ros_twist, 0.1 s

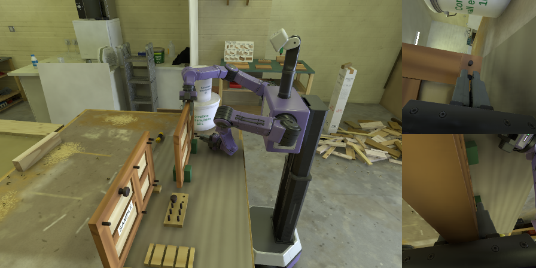R 554 13 284, 0 38 -92, -100 0 0, 28. L 485 -89 71, 87 -50 0, 0 0 -100, 8. Base. Camera 358 1207 866, 9 -86 -51, -99 -10 0

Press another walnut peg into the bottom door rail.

right_twist: {linear: {x: 0.000, y: 0.000, z: 0.000}, angular: {x: 0.00, y: 0.00, z: 0.00}}
right_gripper: {position: 0.018}
left_twist: {linear: {x: 0.000, y: 0.000, z: 0.000}, angular: {x: 0.00, y: 0.00, z: 0.00}}
left_gripper: {position: 0.000}
cmd_vel: {linear: {x: 0.000, y: 0.000}, angular: {z: 0.00}}
